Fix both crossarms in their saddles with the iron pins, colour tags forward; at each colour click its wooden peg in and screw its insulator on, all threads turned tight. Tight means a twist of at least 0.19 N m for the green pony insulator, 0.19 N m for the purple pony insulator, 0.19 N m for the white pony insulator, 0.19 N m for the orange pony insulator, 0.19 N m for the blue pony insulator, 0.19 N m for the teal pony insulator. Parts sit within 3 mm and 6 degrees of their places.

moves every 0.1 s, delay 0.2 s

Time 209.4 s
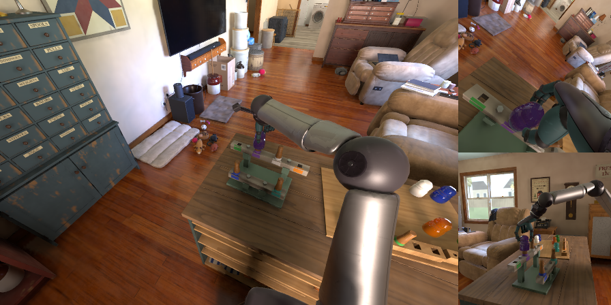C543 R537624407501600500532500595049t514514624i524578625m506577625r491540561l479540554e558555299

R500496500501435501500t501502500r499500504l500499504
R501496500501439501500t501505500
R502497500501445501500t501505500e529558528
R503499499501467501500t500505500r500500501
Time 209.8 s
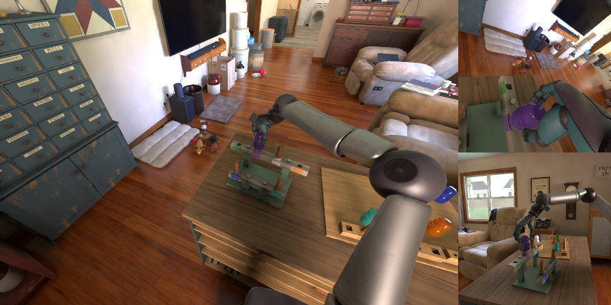C543 R536624407502600501459500591049t515514624i524578625m506578625r490540564l478539559e579563299

R502500499500499501500t500504500i499497500m500498500
R501499498500529501500t501518497i499490499m500491498r500500498l501501498
R500499498500549501500t502533490i498482496m499483495r500500497
R500500498501558501500t505542484i498478495m499479493l501501497
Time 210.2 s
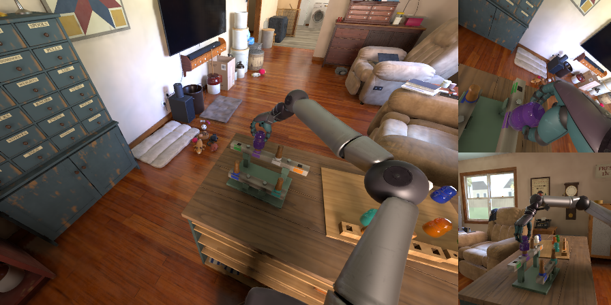C543 R537624407502600502434500575044t515518624i524577625m506577625r490540566l478539560e587576304

R501500499501562501500r500500497l501500497e443453483
R501500499502564501500t505543483i498477494m500478493r500500497
R502499500502567501500t505541484l500500498
R502499500502571501500t504538486i497479495m500480494r500500497l500500498e433497512
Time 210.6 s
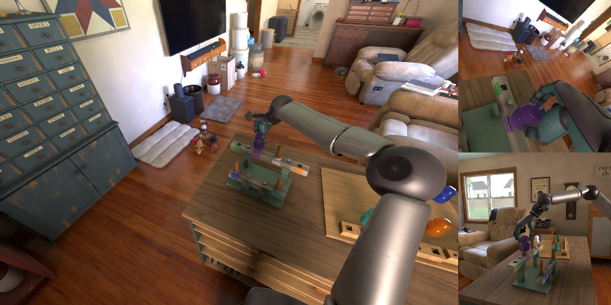C543 R537624407501600500492500600040t515521624i524575625m506576625r490540562l479540556e575560298

R502499500502573501500t504534489i497482496m499482495l500500498
R502499500502573500500t503525493i498487497m499487496
R502499499501566499500t501509498i500495499m500496499r500500501l500500501
R501500498501555499500t500499500i501501500m501501500
